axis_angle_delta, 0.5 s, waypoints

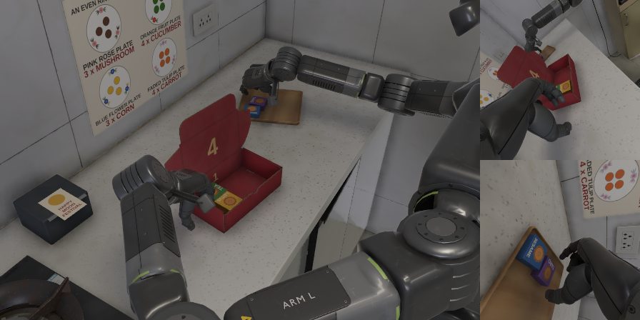R 686 -388 52, 17 -56 -81, 95 30 0, 44, tips 15 6 125, 15 87 126, 7 44 74, -10 40 66, -21 39 60. L 461 182 121, 2 -14 -99, -17 98 -14, 40, tips 15 -19 124, 24 -74 125, 6 -74 125, -10 -40 66, -21 -39 60. Base. Camera 14 676 777, 45 -65 -62, -82 -57 0

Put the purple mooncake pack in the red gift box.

right position: 0.0 0.0 -3.1; rotation: -0.59 -0.55 0.59 0.1; gripper: 3.4; thumb: 0.0 0.7 0.0; index: 0.0 -0.9 0.0; middle: 0.0 0.0 0.0; ring: 0.0 0.0 0.0; little: 0.0 0.0 0.0
left position: 0.0 0.0 0.0; rotation: -0.55 0.83 -0.13 0.1; gripper: 4.0; thumb: 0.0 0.0 0.0; index: 0.0 -0.1 0.0; middle: 0.0 -0.1 0.0; ring: 0.0 0.0 0.0; little: 0.0 0.0 0.0
base: 0.0 0.0 0.0
